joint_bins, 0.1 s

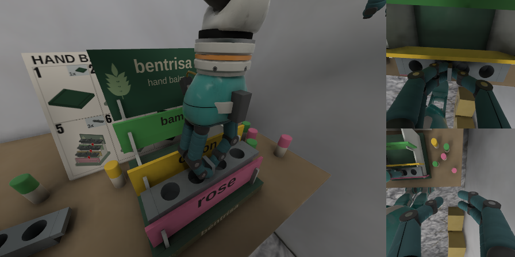R joints 96 119 -68 129 -63 95 -57, 269 -399 344, 0 -1 -100, 3 -100 1, 27, tips 0 -23 146, 12 22 147, -12 22 147. L joints 106 8 -91 90 -85 73 14, 304 -145 120, -1 3 -100, 3 -100 -3, 2, tips 0 8 145, 12 -11 146, -12 -10 146. Torso joints 479. Base. Head -30 33. Camera 185 -44 293, 72 -42 -55, -50 -87 0

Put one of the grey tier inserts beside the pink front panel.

128 128 128 128 128 128 128 55 128 128 128 128 128 128 128 128 128 128 125 127 123 129 130 126 0 128 128 128 128 128 128 128 128 128 128 128 128 128 128 128
